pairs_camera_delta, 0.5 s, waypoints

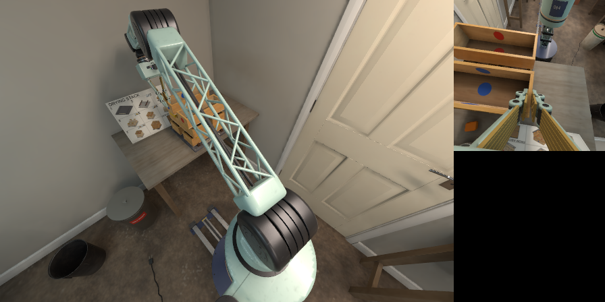R -387 -308 977, 28 82 50, -72 52 -45, 8. Base. Camera 811, 0 -65 -76

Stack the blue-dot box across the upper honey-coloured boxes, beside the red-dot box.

position x=+0 y=+1 z=+1 rotation rx=+0.6 ry=+1.0 rz=-0.8 grip=-8 | base forward=+0 left=+0 turn_left=+0.0
